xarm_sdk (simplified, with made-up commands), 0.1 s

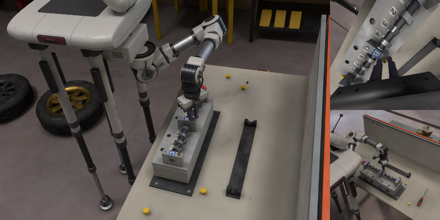R 522 -172 1016, -1 0 -100, 61 79 0, 17. Base. Camera 855 -1120 1997, -32 66 -68, 93 34 -11
arm.set_servo_cartesian([521.8, -172.4, 1016.4, -179.9, -0.3, 142.4])
arm.set_gripper_position(131)
base.move(0.0, 0.0, 0.0)

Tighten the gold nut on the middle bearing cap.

arm.set_servo_cartesian([521.8, -172.4, 1016.4, -179.9, -0.3, 169.4])
base.move(-0.1, -0.2, 0.0)
